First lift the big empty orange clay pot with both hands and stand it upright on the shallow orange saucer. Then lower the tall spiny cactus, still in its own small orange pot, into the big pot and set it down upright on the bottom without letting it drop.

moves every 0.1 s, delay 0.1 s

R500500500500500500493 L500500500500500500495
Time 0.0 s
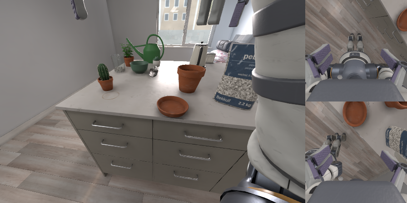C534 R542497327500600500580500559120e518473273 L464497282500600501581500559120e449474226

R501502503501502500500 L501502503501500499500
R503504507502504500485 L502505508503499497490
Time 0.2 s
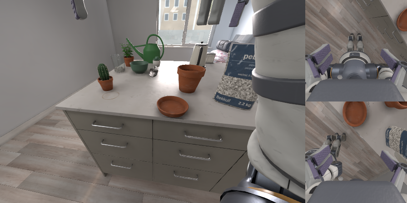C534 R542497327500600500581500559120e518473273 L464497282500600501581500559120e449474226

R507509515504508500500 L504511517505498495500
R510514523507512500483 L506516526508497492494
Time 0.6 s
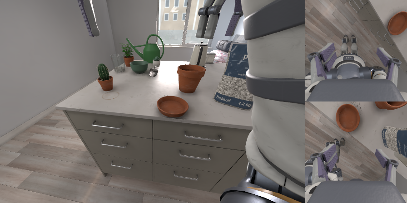C534 R545502334500600507588496547099e518473275 L466502290509599510578487561104e446475226

R514517530509516500500 L509521535512495489500e477508503
R515518531510516500492 L509521535513495488494e472511506
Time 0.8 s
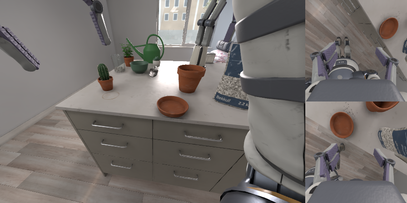C534 R549505341501599513593494536091e517474278 L468507298516597518574476563099e443475227

R515519531510517500500 L509521535513495488500e475511505
R514518531510517500492 L509521535513496488495
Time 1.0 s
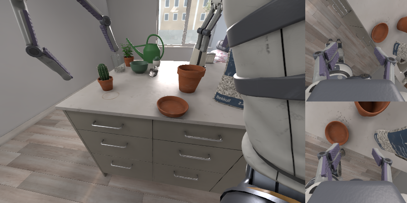C534 R552509347503598520597492524083e517475281 L470512305523593527570465563093e438477228

R515517531511517500500 L510520535513496489500
R515518531510517499493e493511517 L509521535512495489495
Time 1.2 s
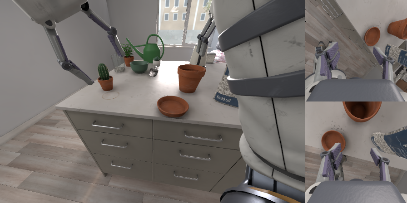C534 R555513354506596526599491511076e516477284 L472516312530588536565454561088e434480229

R515519531510517500500e493513520 L509521535512495488500
R514518531510517500492 L508521535513495488495
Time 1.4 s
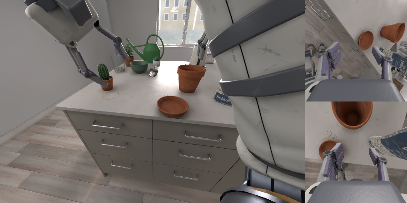C534 R558517360509595531600491498069e515479288 L474521320535583544558444559084e431482231

R515518531510516500500 L509520535513495488500
R515518530510516499493 L509521535512496489494
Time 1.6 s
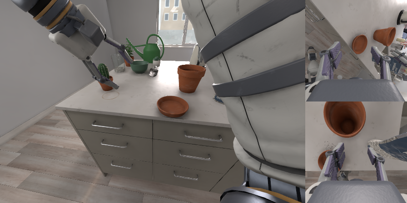C534 R561521367513592536599492485061e514482292 L476525327540575553551434555079e429485234

R515518531510517499500 L509521535512496489500
R514518531510517500495 L508521535513495489497
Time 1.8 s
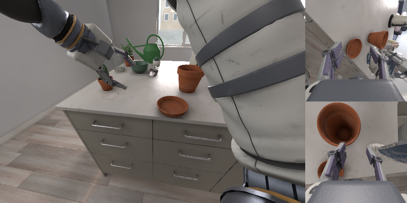C534 R564525373518590540596493473055e514484296 L478530335544567559544426551073e427488237

R514517530510516500500 L508520534513495489500
R515517529510516500500 L508520533512495489500
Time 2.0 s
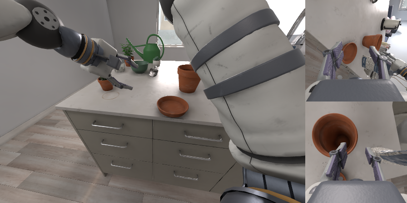C534 R567529380523587544592495461050e514488300 L480534342547558567536418545070e427492241

R511514524508513500500 L506516527510496491500
R508510517506509500500e498514513 L504512519507497493500
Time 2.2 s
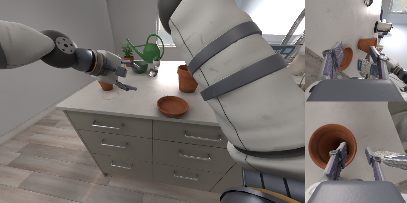C534 R569531384527585546588497453050e514491304 L481537347549551571530414541070e426498245

R504505509504505500500 L503506510504498496500
hold
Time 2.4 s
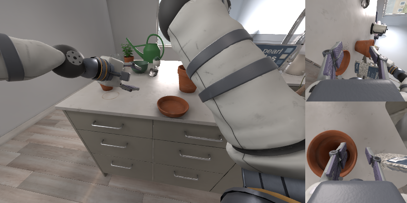C534 R572534388531583547584500446050e514494307 L482540352550543575524410536070e426501248

hold
R500500500
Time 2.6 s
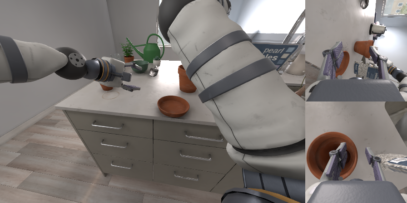C534 R572533388531582548583500445050e514495307 L483539352550542576523409535070e426502248

hold
hold
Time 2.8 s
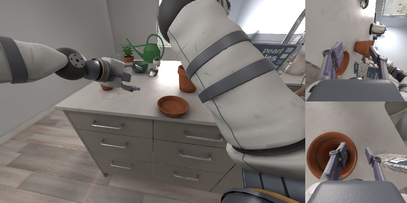C534 R572534389531582548583500445050e514495307 L483540352550542576523409536070e426502248

R500504500
R499510499
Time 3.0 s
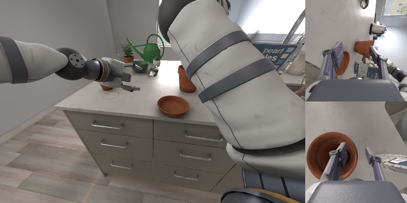C534 R572534389531582548583500445050e514495307 L483540352550542576523409536070e426502248

R498518500
R498522500
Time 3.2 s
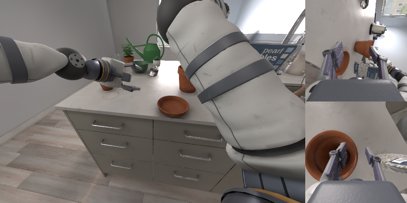C534 R572537389531582548583500445050e513495307 L483540352550542576523409536070e426502248

R498519500
R499513500
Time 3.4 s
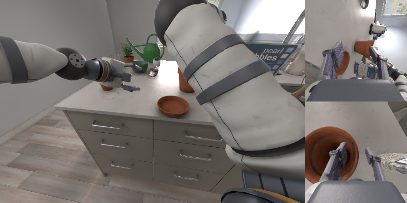C534 R572542388531582548583500445050e512496308 L483540352550542576523409536070e427502248

R499507500
R500502500
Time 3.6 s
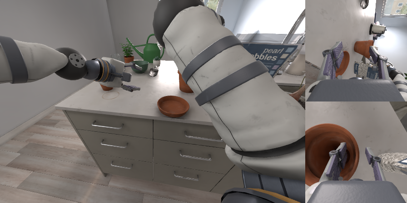C534 R571543389531582548583500445050e511497308 L483540352550542576523409536070e427502248

hold
R500499500500500500460
R500500500500500500460
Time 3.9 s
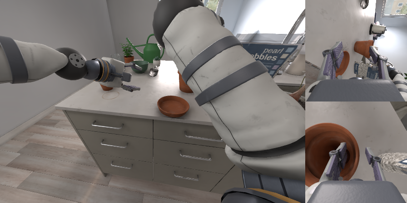C534 R571544389531582548584500445050e511497308 L483540352550542576523409536070e427502248

R500500500500500500460
hold
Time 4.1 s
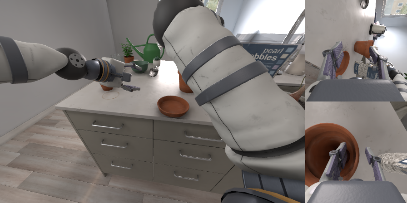C534 R571544389531582548584500445050e511497308 L483540352550542576523409536070e426502248

hold
R500500500500500500463
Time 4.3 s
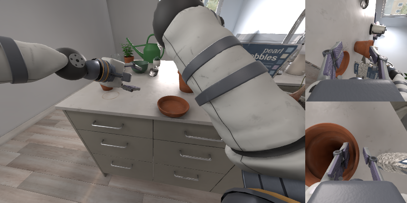C534 R571544388531582548583500445025e511497308 L483540352550542576523409536070e426502248

hold
hold
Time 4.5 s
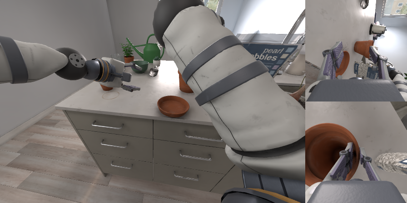C534 R571544389531582548583501445016e512497308 L483540352550542576523409536070e427502248

hold
hold
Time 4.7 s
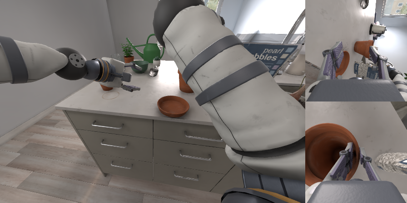C534 R571544389531582548584501445016e512497308 L483540352550542576523409536070e427502248

hold
hold
R497500500499498498500
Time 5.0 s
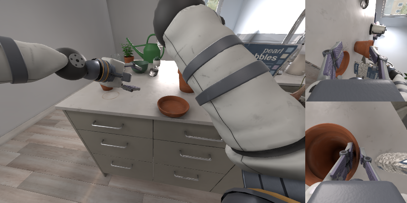C534 R571544389530582549584502445016e512497308 L483540352550542576523409536070e427502248

R493500500499495498500
R486501500499490499500e496497494
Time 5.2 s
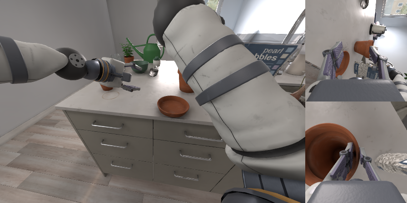C534 R571544389531581549584501446016e511497307 L483540352550542576523409536070e426502248

R478502501498485500500
R474501502498482499500
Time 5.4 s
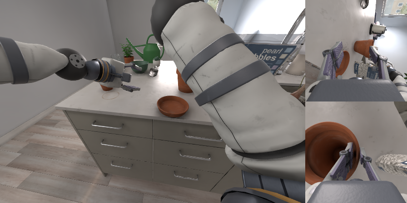C534 R568544389527581552588501453016e510496307 L482540352550542576523409535070e426503249

R473501501499481499500
R472501500499481499500
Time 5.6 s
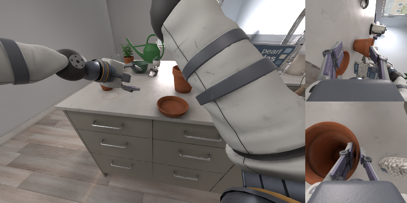C534 R563544390521581555593501464016e510494305 L482540353550542576523409536070e426503249

R472502500498481500500
R471501501499482499500
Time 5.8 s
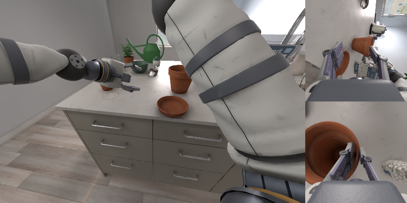C534 R558544390515581556596501474016e511491302 L482540353550542576523409536070e426503249

R470501501499481499500e500495494
R469501501499481499500
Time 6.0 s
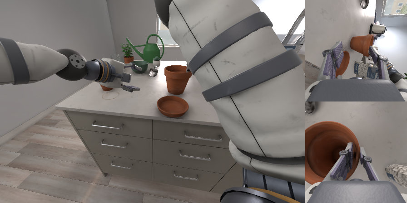C534 R551544390506581558599501489016e512489301 L482540353550542576523409536070e426503249

R469501501499482499500
R469501501499482499500
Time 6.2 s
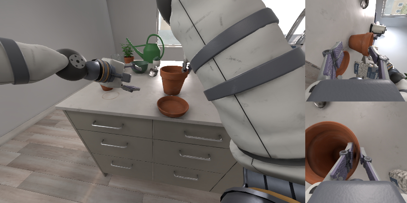C534 R545544390498582558600501502016e512488300 L482540352550542576523409536070e426503249

R467501501500481499500
R467502501500481499500
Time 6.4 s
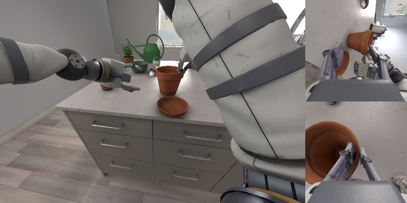C534 R539544391491582557599501515016e513487299 L482540352550542576523409536070e426503249

R467502501500481499500
R466502500500482499500e499501501
